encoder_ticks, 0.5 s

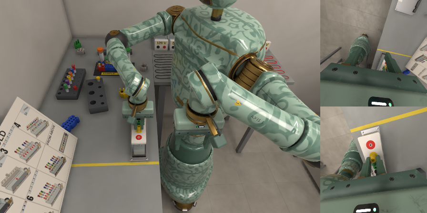R joints 88 1 -90 88 -130 109 -11, 398 71 139, -1 0 -100, 89 -45 -1, 15. L joints 117 70 -86 117 163 -139 -11, 362 332 328, -1 0 -100, 90 -43 -1, 68. Torso joints 403. Base. Camera 619 560 805, -38 -59 -72, -87 50 5
3054,2056,1024,3051,565,3286,1924,15,3375,2840,1069,3382,3900,463,1920,68,403,0,0,2048

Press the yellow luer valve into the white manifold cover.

3034,2055,1012,3047,554,3267,1931,0,3374,2840,1069,3380,3899,462,1919,68,403,0,0,2048
